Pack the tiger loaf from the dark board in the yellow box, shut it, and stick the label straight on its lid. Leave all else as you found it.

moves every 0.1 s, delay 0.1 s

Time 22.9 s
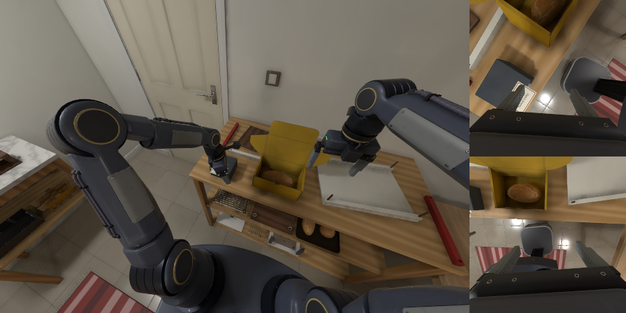C549 R573598323500600500597500476110e583537246 L491648355526597503512500401090e434545305 E514548

hold
hold
R504502505500494500493 L504495510500503497491
R508506511500487500479 L509490523499507493474
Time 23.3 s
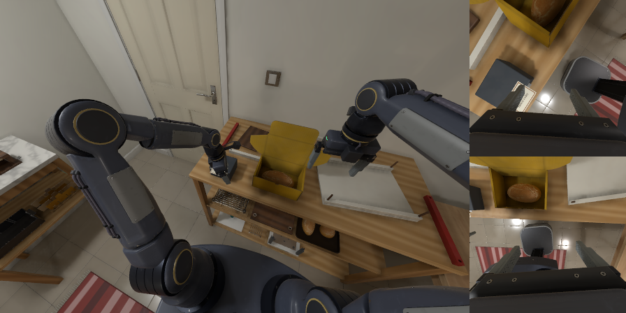C549 R573598324500600500597500477110e583537246 L491648355526596503511500401090e434545305 E514548

R513509518501481500500 L513485536498511489500
R516511522501476500466 L516481544498514487460
R517512523501474500500 L518479547498515485468
R518512523501474501471 L518480547498515485467
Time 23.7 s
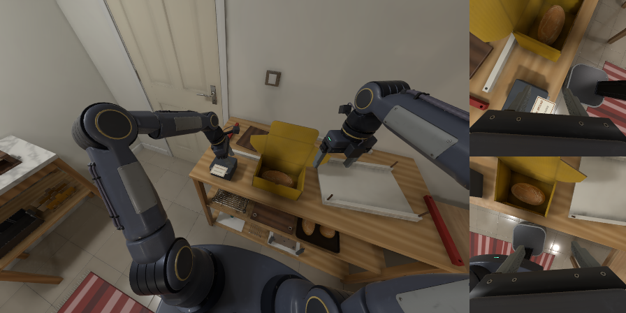C549 R578601331500600500600500502092e585538252 L496642369539592496496497400065e432553315 E514548

R518511523501474501500 L518479547499515485500
R517511523501474500486 L519479545499514486494
R515511521501476500500 L522482540499512487500
R514510519501478500500 L525487534499510490500
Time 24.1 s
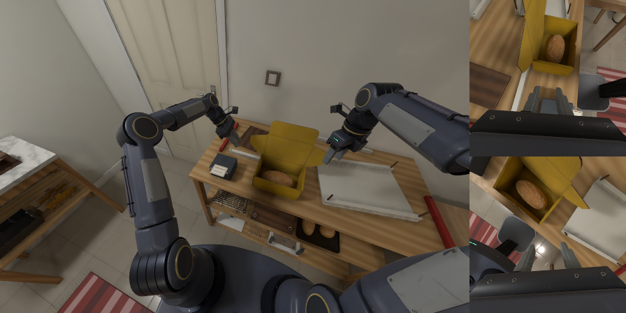C549 R586607342498600501590501544049e587541262 L505632391557580481471498404030e435569331 E514548

R514510519501478500487 L527490527499507492500
R516511521501476500500 L526494519500503496500
R517512523501474500494 L520496512
R517512523501474500500 L510498505
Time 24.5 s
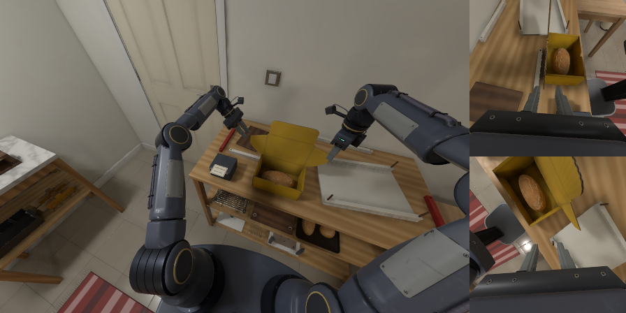C549 R592612351497600501570501572030e590546271 L516629402562574475463500407030e450585342 E514548

R517513524501475500500
R518517526501477500500
R517519527501482500500
R515518524
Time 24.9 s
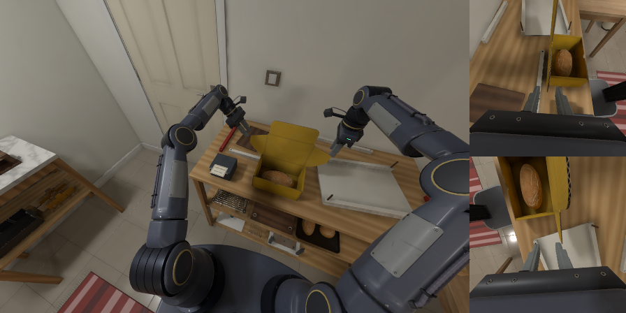C549 R599618361497600501544501590030e594555282 L517629403562574475463500407030e454587343 E514548

R510513516501498500500
R504506507
hold
hold
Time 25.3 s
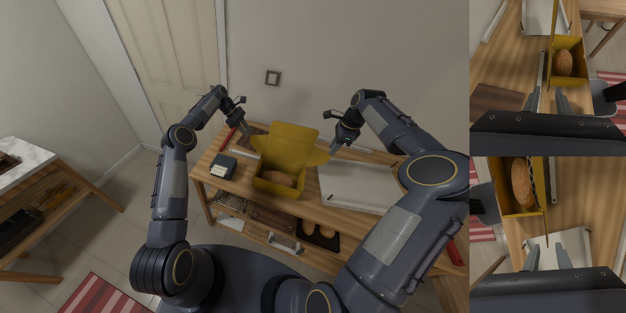C549 R604624369496600501536500593030e595562290 L517629403562574476463500407030e454587343 E514548

hold
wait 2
R499498498
hold
hold
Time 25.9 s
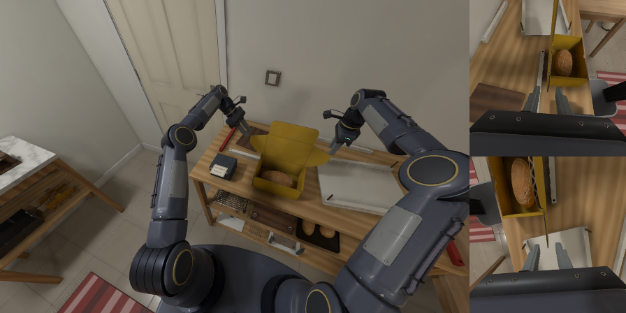C549 R603624369496600501537500593030e595562290 L517629403562574476463500407030e454587343 E514548

hold
R499504499 L501502497
R498509499500500500496 L504505495500500500497
R498516499 L509510494
R498521500500500499494 L513515493
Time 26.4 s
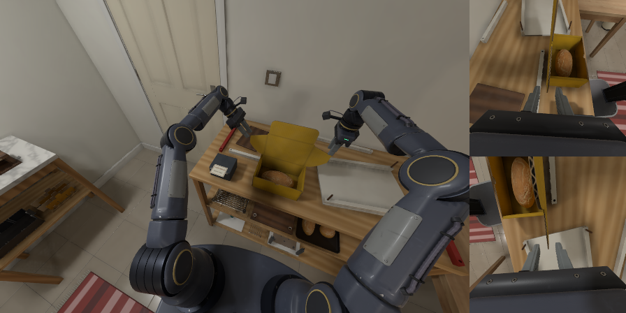C549 R603625369496600501537500593030e595562290 L518630402562574475463500407030e454587343 E514548

R499521500 L512515493
R499516499500500500476 L509512494
R499508498 L505506496500500500473
hold
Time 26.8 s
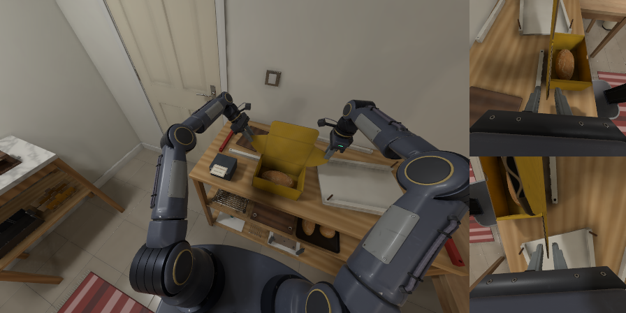C549 R603633369497600501537500593017e596563290 L523636400562574475463500407027e453587343 E514548

hold
hold
hold
R499500498500501500500 L499499498500499500500
R498500496500506500500 L499499496500494500500
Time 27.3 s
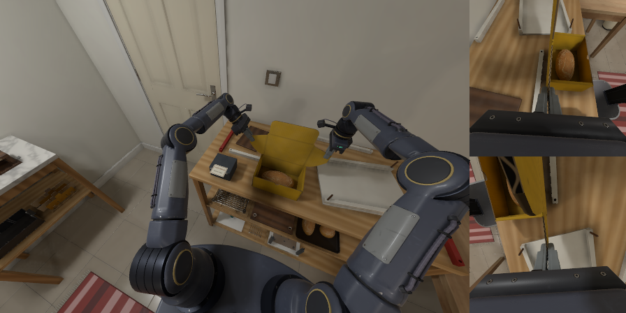C549 R603634369497600501537500593002e596564290 L524637400562574475463500407003e454587343 E514548

R496500493500512500500 L498499492500488500500
R493500489500519500500 L497499488500481500500
R491500487500524500500 L497499485500476500500
R490500487500527500500 L499499483500474500500
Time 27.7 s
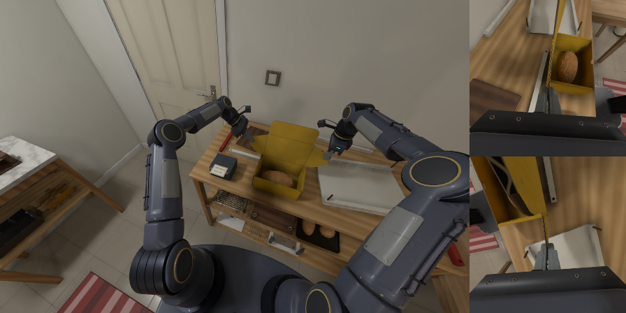C549 R601634366497600502552500586002e596561288 L523637398565574486479500402003e445579339 E514548

R489500488500527500500 L501499483500474500500
R487500489500527500500 L503499483500473500500
R486500490500527500500 L504500483500473500500
R485501491501527500500 L505500483501474500500
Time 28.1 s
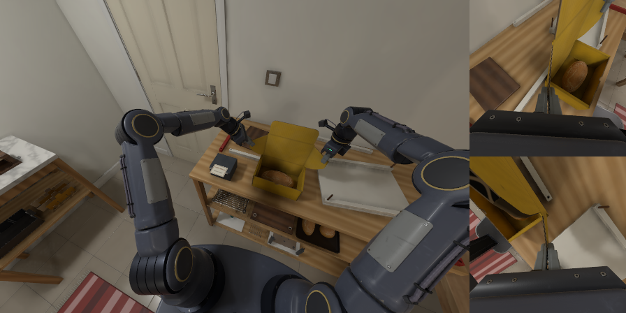C549 R597634362498600503580500560002e593555284 L523637391566574513519500402003e438564328 E514548

R485501492501526500500 L506501483501475500500
R485501493501526500500 L507501484501475500500
R485501494501526500500 L509501485501475499500
R486502496502524500500 L509502486501477499500
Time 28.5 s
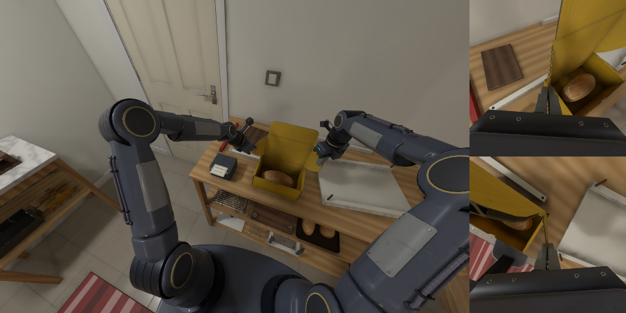C549 R591635359500600506597499524002e589551281 L525637385557573539555502417003e446550316 E514548

R486502497502522500500 L510502488501479499500
R486502497503522500500 L510503489501480498500
R486503497504523500500 L511504489502479498500
R486504497506522500500 L511505488504479497500
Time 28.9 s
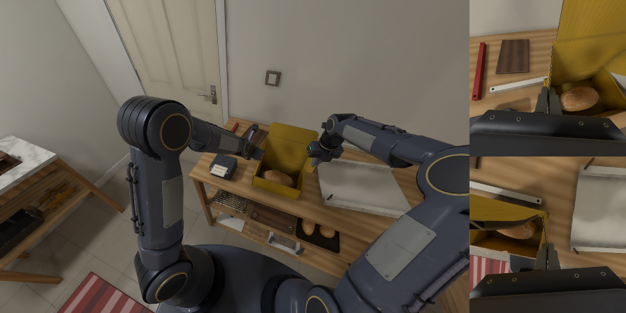C549 R585635358503599510599498490002e584548279 L528638380542570558580501440003e470541302 E514548

R486506496508521500500e493493492 L510507488506479495500
R487509494511517498500 L507509488510483494500
R491512491515510496500 L503512489514491493500
R494514489516503494500 L498514490517498494500e526518504
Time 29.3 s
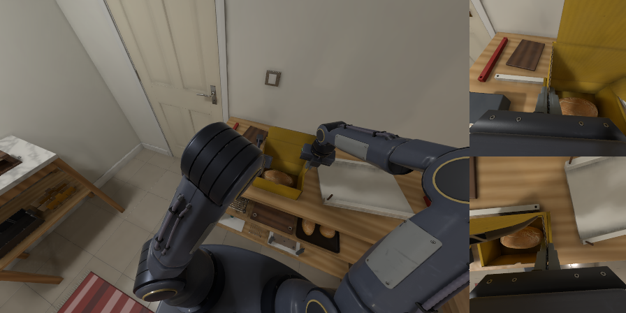C549 R579638356509597522592500461002e580544275 L531640376527560575594499467003e498545284 E514548

R496516489517499492500 L495515492518502494500e527523512
R497516488516497492524 L494515492517503495500
R498513490512497494500 L496512494514503497500
R498508493508498496500 L497507496509502498500
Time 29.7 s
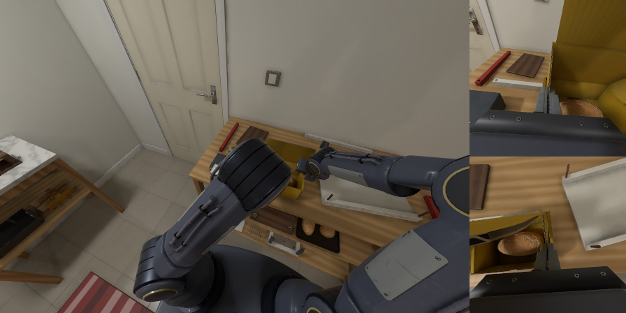C549 R578644352518587546592501462002e574539269 L530646372533536587594499465003e509554288 E514548

L498503498505501499500
hold
hold
R499500499
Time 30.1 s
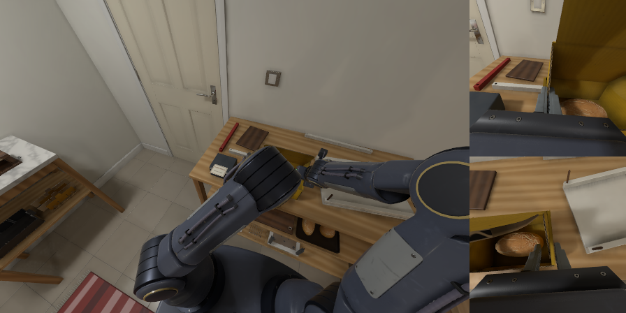C549 R578647351520583552593500464026e567538270 L529649371535527589593500463003e514560290 E514548

hold
hold
hold
R499493495500500500503
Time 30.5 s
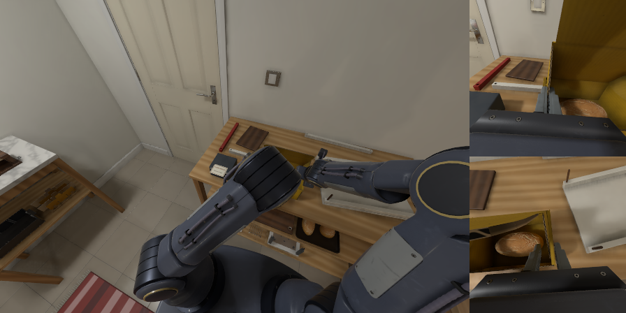C549 R577647351520583552593500463026e567538270 L529649371535528589593500463003e514560290 E514548

R499486492
R504476490500499499500
R510469493499496498506
R515469498496488496500
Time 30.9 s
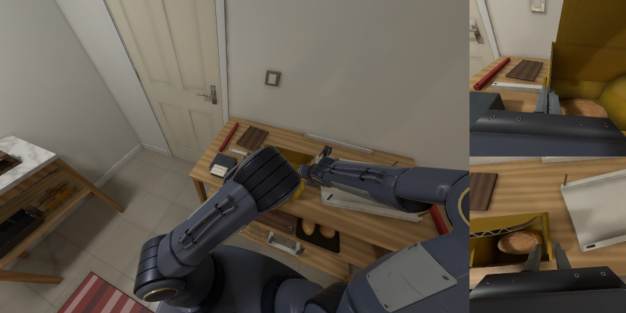C549 R579640348520583552594499465031e571536263 L529649371535528589593500463003e514560290 E514548

R516473503493480494508
R516475507491474492500
R514478509490472491509
R512478512491472491500
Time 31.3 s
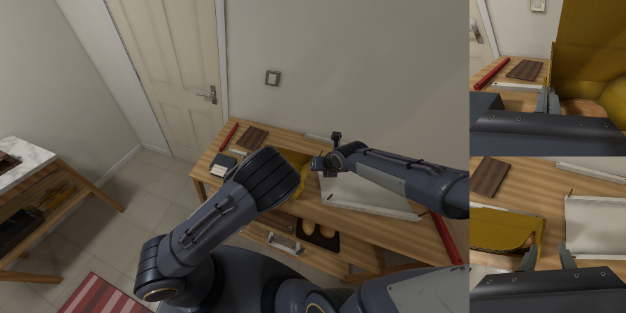C549 R586628350513587548599488495046e580537254 L529649371535528589593500463003e514560290 E514548

R510479514491472491509
R507479515491471490500
R503480516490471490509
R498481517490472491500
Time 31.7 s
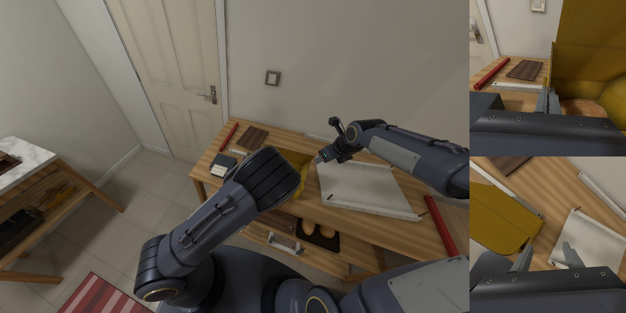C549 R590620356507592540590478536064e584539258 L529649371535528589593500463003e514560290 E514548

R494482518491472491508
R488484517491472491500
R483486515491472491500
R477489513491472491500
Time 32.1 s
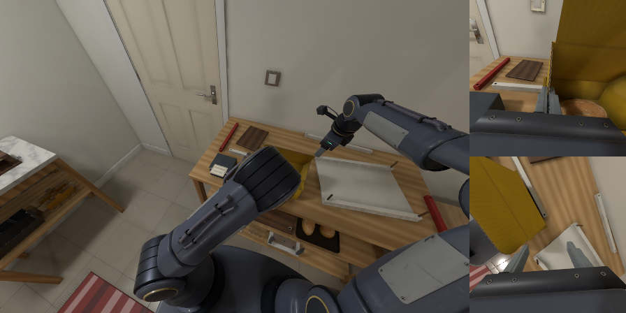C549 R587613363505596528564476573075e585542268 L529649371535528589593500463003e514560290 E514548

R473492510492474491500
R469497504494482494500
R467503498497491497500
R471508491
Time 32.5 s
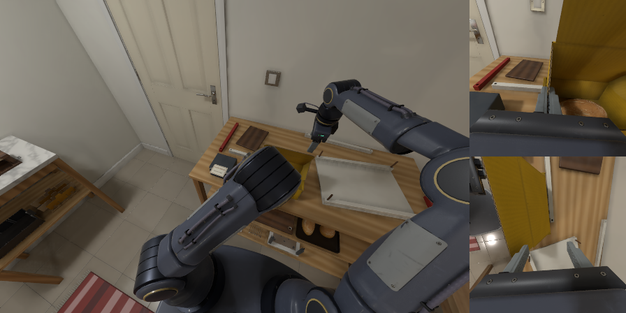C549 R577610367507598520536479591075e582545277 L529649371535528589593500463003e514560290 E514548

R476513487
R483517486
R487522487
R492526490
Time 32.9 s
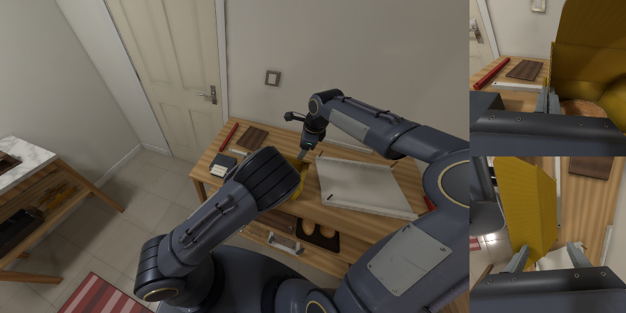C549 R567616362507598520534479592075e580544276 L529649371535527590593500463003e514560290 E514548

R495529492500501500483
R497530496
R499530499501500500473
R500528504503500500500
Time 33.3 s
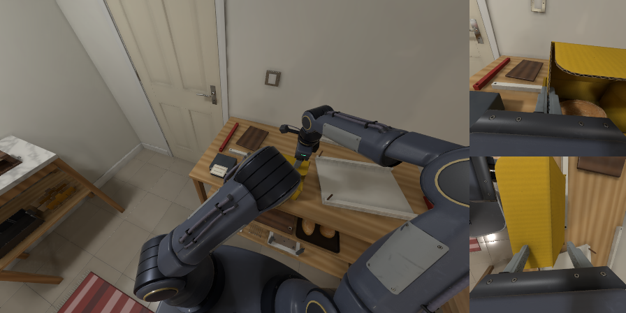C549 R565628360508598519534479592074e580544276 L529649371535527590593500463003e514560290 E514548

R502524509504501499500 L500498499499500501515
R504518512504501499500
R504514511503500500500
R503508508502500500500 L500499498
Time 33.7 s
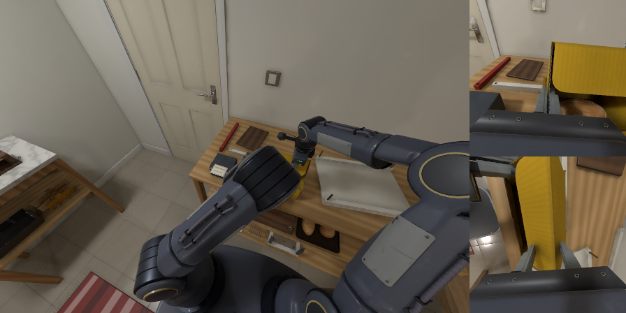C549 R566636363509597523534475591048e580546280 L529649371535528589593500464006e514559290 E514548

hold
hold
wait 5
L499500500
hold
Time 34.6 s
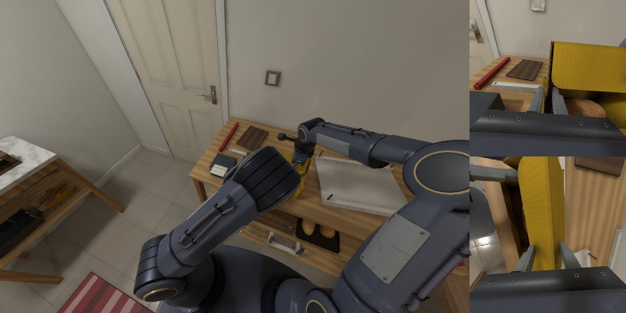C549 R567637364509597524534474591048e580547282 L529649371535528589593500463018e514559290 E514548

L499499500
hold
hold
L496497493
L491494487
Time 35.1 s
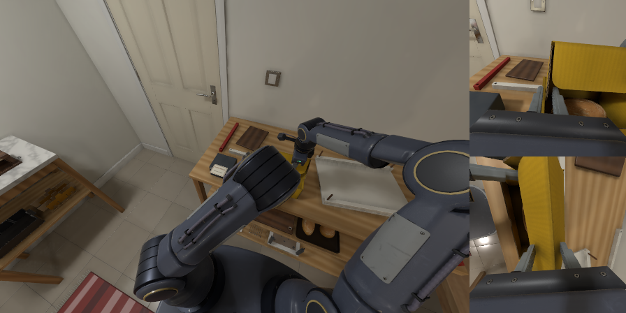C549 R567637364509597524534474591048e580547282 L529649371535528589593500463018e514559290 E514548

L481489487
R500501499501500500505 L471483492
R499505497 L461477503
R499511495501500499510 L453473512501499500500
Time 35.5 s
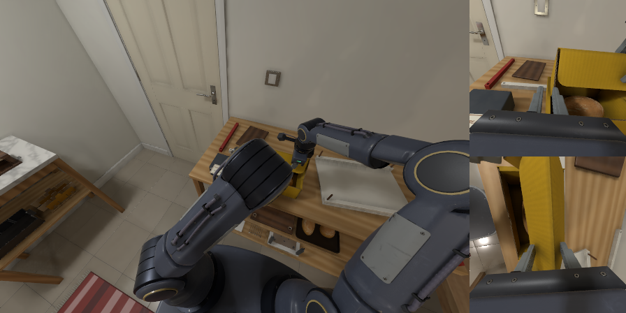C549 R567638364509597525534474590048e580547282 L522644367535528589593500463018e508554289 E514548

R498518493501500499500 L450471517501497500500e457476508
R497522491501500499514 L450470519500495499500e455476501
R497524490502500499500 L450469520500493499500e453477497
R497524491503500499513 L452470520500493500503
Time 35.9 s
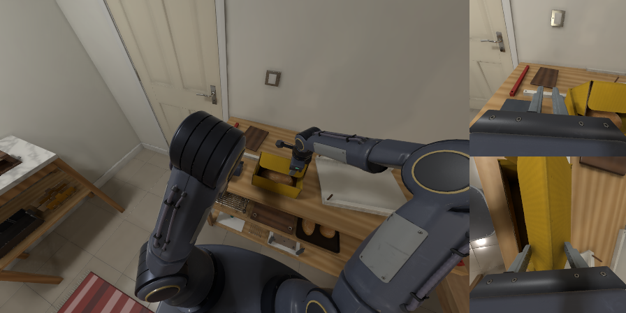C549 R566645362510596527533471590065e579547282 L499631374531528591595500468018e490543292 E514548

R498522492502500499500 L452469522500493500500
R498517492500500499509 L452469523501492500505
R497512490496500501500 L452469523501492500500
R496506489491500503500 L454469521500493500500e464492487
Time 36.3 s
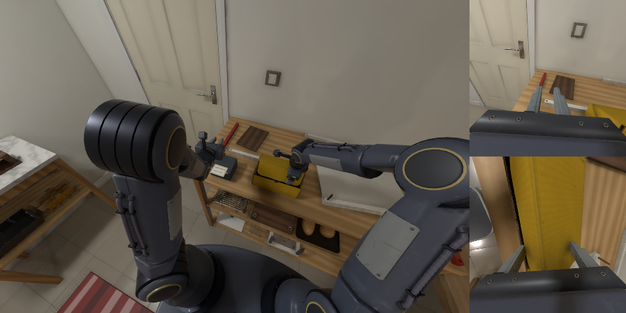C549 R565652359511595530533468589088e578547283 L481620383522527594597500477023e470536288 E514548

R496503488488500504500 L453469521500493500500e466495487
R497504489488500504500 L453469521500493500505
R498507491488500505500 L452469522500492500500
R498508493489500504500 L453469522501492500500
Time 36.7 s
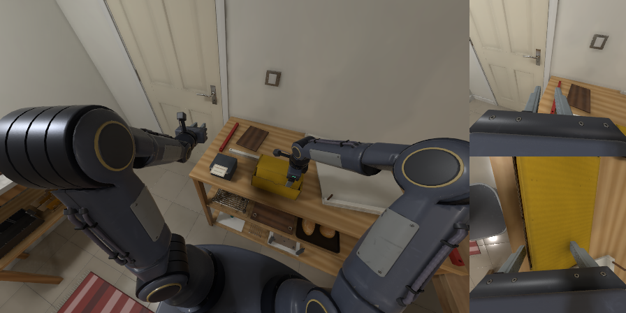C549 R563654355506599515534484593087e580549285 L459605394511528595599500488028e454533282 E514548

R499509495490500504500 L453469522501493500500
R499509496491500503500 L455470520500494500503
R500509497494500502500 L463475516500495500500
R500509498497500501500 L474481511
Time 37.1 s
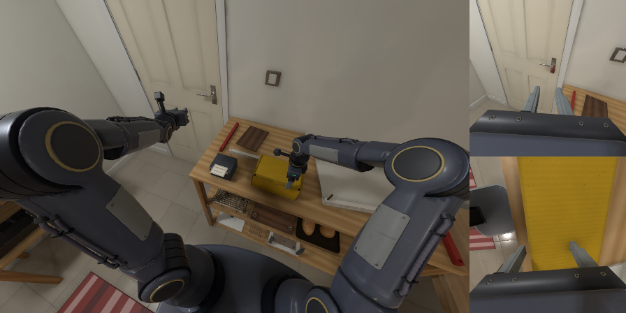C549 R563657353501600502534497594087e582554290 L439593403502527596600500498031e443534280 E514548

R501508498 L486489505
R501505498
R501503498 L501499499
hold
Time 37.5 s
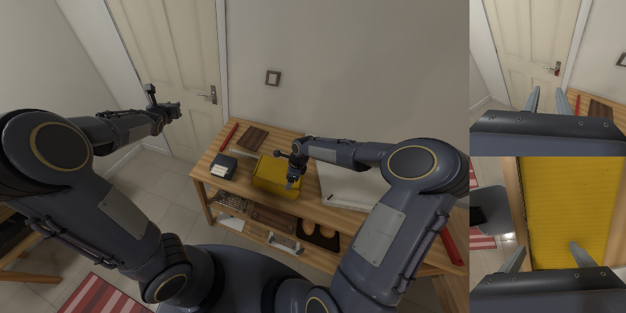C549 R563659353501600502534498594087e583555291 L434589405501527596600500499031e439535280 E514548

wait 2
R500503498
hold
L502499498
R501503498498500501500 L503499498
hold
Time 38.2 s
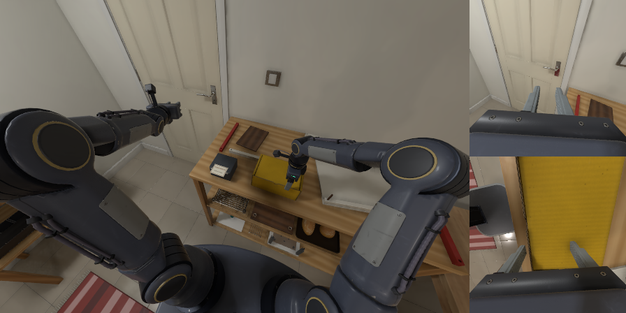C549 R563659353501600502534498594087e582555291 L434589405501527596600500499031e439535280 E514548

hold
hold
R500496498
R498489498498499500500
R487483497498494496500
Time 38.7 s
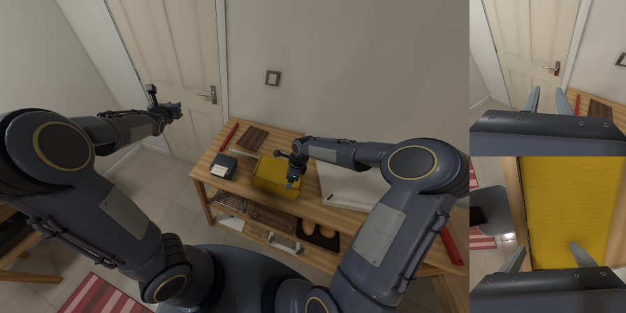C549 R563659353501600501534499594087e583555291 L435589405501527596600500499031e440535280 E514548

R476481495497487492500
R474486495495481488500
R478491496494478486496
R481495496494477486500
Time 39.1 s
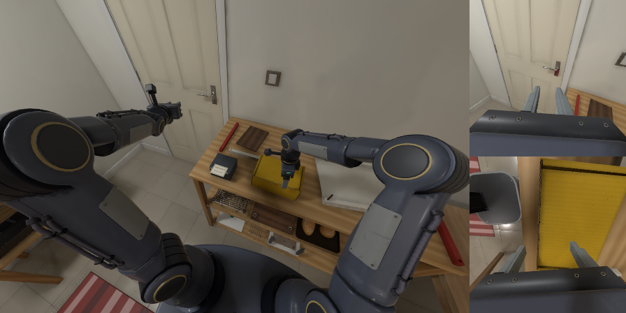C549 R555652352511599498518500598087e576553292 L435589405501527596600500499031e439535280 E514548

R481495496495476486491
R482495497495476486500
R482496497495476485491
R482497498495476485500
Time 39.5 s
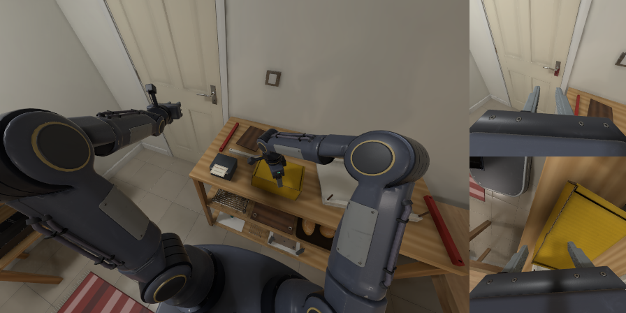C549 R547650351533594498484508598078e564554296 L435589405501527596600500499031e439535280 E514548

R481497498494476485494e475507509
R481498498494476486500
R481499499495477486495
R480499499495476485500
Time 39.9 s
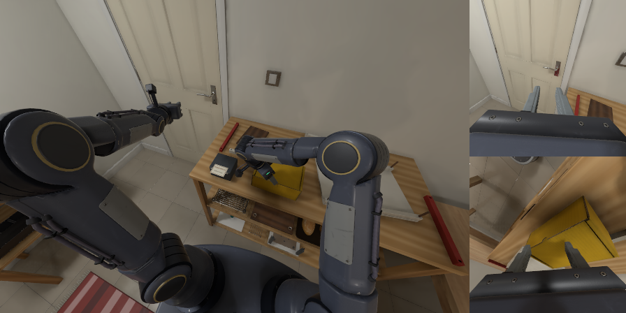C549 R539649350552585505454523586067e553556299 L435589405501527596600500499031e440535280 E514548

R480499499495476485495
R480499499494475485500
R480499500494476486494
R479500501495476486500
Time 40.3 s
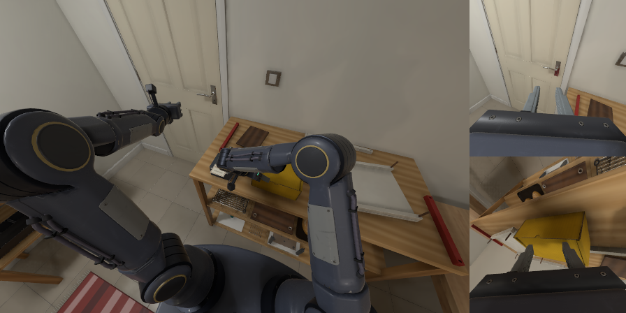C549 R530649350565573520434542562057e541559300 L435589405501527596600500499031e440535280 E514548

R478501501495476486495
R478501501495476485500
R478501501495476485495
R478502501495476486500
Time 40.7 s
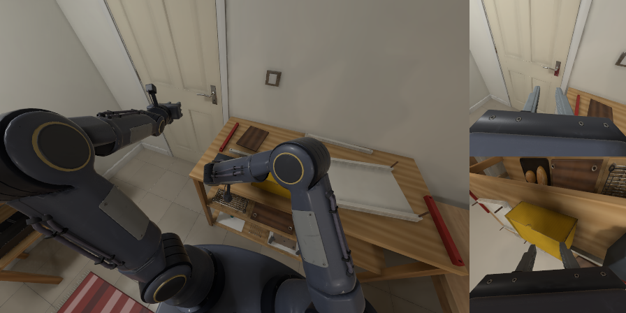C549 R521649351569560539428561533046e531561299 L435589405501527596600500499031e440535280 E514548

R477502501494475486494
R476502501494476486500
R476502501495476485495
R476503501495476485500
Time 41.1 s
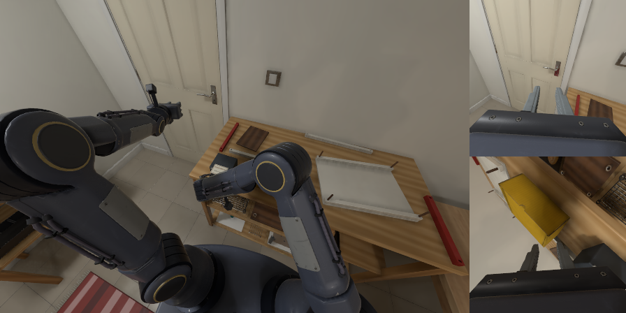C549 R510650352563550559437577502035e522563297 L435589405501527596600500499031e440535280 E514548

R476502500495476486500
R474503499494476486500
R473503498495476486500
R468504496495476486500e490503496
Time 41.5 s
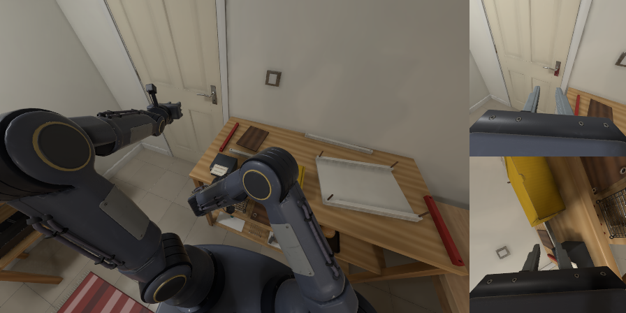C549 R500652353550543575459588477030e516564294 L435589405501527596600500499031e440535280 E514548

R465504495495478487500
R467504494497486492500
R472503494499494497500
R483502495
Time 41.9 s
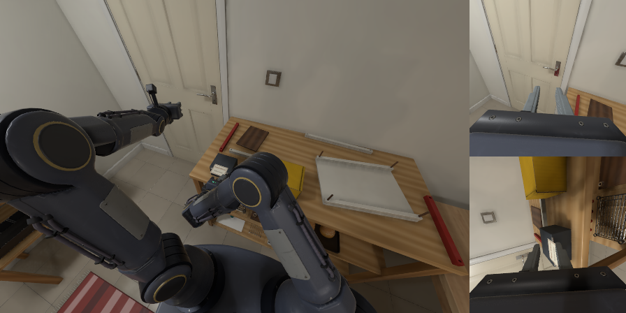C549 R486654351533541585484591462030e511566292 L435589405501527596600500499031e440535280 E514548

hold
R501499499
hold
hold
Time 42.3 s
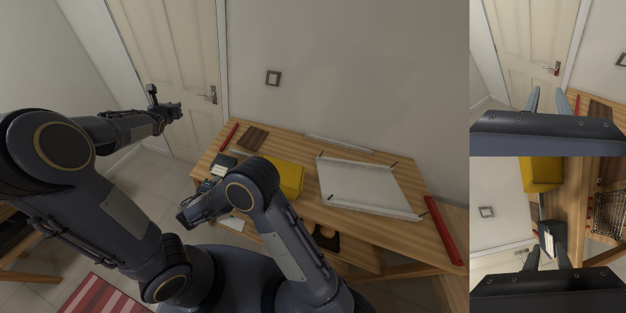C549 R481654350532541585486591462030e508568291 L435589405501527596600500499031e440535280 E514548

hold
hold
R502499498
hold
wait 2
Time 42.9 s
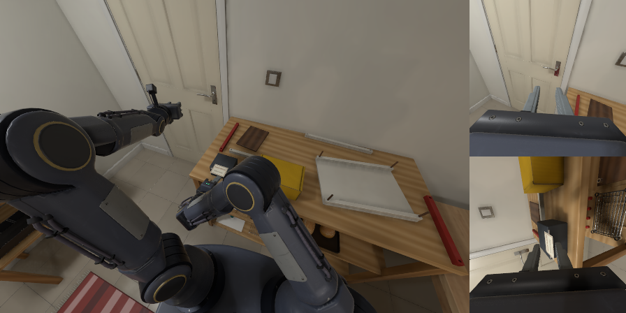C549 R481654350532541585485591462030e509567291 L435589405501527596600500499031e440535280 E514548

R501505503
R502511508499501500500
R504516512
R504517515499501501497
